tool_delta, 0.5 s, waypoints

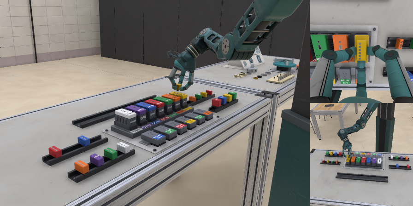R 112 332 1249, -19 97 16, 93 12 36, 15, tips 0 -17 151, 15 9 152, -11 6 149. Base. Camera 1245, 1 31 95, 100 -2 0

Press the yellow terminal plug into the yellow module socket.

R500502508502502500499t500527483i467480473m526485480 B500500500
